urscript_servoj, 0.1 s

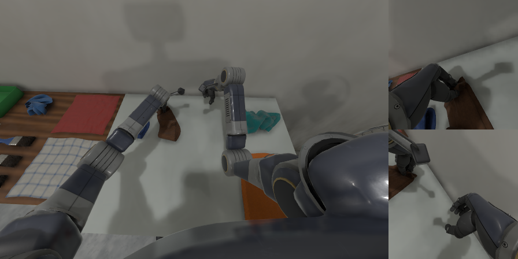R joints 4 33 8 88 8 -84 -18, 584 -244 903, 1 1 -100, 99 13 1, 36, tips 15 21 124, 21 72 125, 4 73 125, -13 73 122, -28 75 109. L joints -8 56 -52 43 11 -63 56, 661 -14 818, 1 0 -100, -99 -13 -1, 5, tips 14 -34 126, 22 -54 127, 4 -54 127, -13 -50 122, -28 -52 110. Torso joints 583. Base. Head -17 57. Camera 100 -21 1431, 52 -16 -84, -29 -96 0
servoj([0.0632, 0.5734, 0.1417, 1.5328, 0.1333, -1.4731, -0.3103]) # right
rq_move(158) # right
set_thumb([0.015, 0.021, 0.124]) # right
set_index([0.021, 0.072, 0.125]) # right
set_middle([0.004, 0.073, 0.125]) # right
set_ring([-0.013, 0.073, 0.122]) # right
set_little([-0.028, 0.075, 0.109]) # right
servoj([-0.1406, 0.9852, -0.9087, 0.7488, 0.1864, -1.1023, 0.9847]) # left
rq_move(243) # left
set_thumb([0.014, -0.034, 0.126]) # left
set_index([0.022, -0.054, 0.127]) # left
set_middle([0.004, -0.054, 0.127]) # left
set_ring([-0.013, -0.050, 0.122]) # left
set_little([-0.028, -0.052, 0.110]) # left
set_torso([0.583])
set_base([0.000, 0.000, 0.0000])
set_head([-0.2979, 0.9938])

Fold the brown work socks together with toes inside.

servoj([0.0632, 0.5748, 0.1416, 1.5314, 0.1330, -1.4734, -0.3102]) # right
rq_move(159) # right
set_thumb([0.015, 0.022, 0.125]) # right
servoj([-0.1413, 0.9771, -0.9118, 0.7450, 0.1849, -1.0987, 0.9883]) # left
rq_move(255) # left
set_thumb([0.016, -0.051, 0.121]) # left
set_index([0.021, -0.043, 0.123]) # left
set_middle([0.005, -0.048, 0.124]) # left
set_ring([-0.013, -0.048, 0.121]) # left
set_little([-0.028, -0.050, 0.109]) # left
set_base([0.000, 0.000, -0.0003])
